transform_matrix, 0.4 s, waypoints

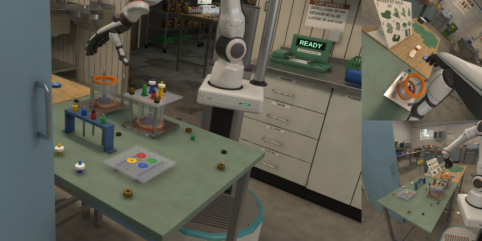R 275 -512 229, -1 0 -100, -34 -94 0, 136, tips 21 -44 156, 29 175 158, 6 175 159, -18 176 153, -41 170 126. Base. Camera 1745 91 611, -92 -16 -37, -21 97 11
matrix: 0.941 -0.339 -0.006 0.275 -0.339 -0.941 -0.002 -0.512 -0.005 0.004 -1.000 0.229; gripper: 0.136; thumb: 0.021 -0.044 0.156; index: 0.029 0.175 0.158; middle: 0.006 0.175 0.159; ring: -0.018 0.176 0.153; little: -0.041 0.170 0.126
base: 0.000 0.000 0.000

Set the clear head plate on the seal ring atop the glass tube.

matrix: 0.938 -0.347 -0.013 0.355 -0.347 -0.938 0.003 -0.458 -0.013 0.002 -1.000 0.214; thumb: 0.021 -0.043 0.159; index: 0.030 0.174 0.159; middle: 0.006 0.174 0.160; ring: -0.018 0.175 0.154; little: -0.041 0.170 0.127
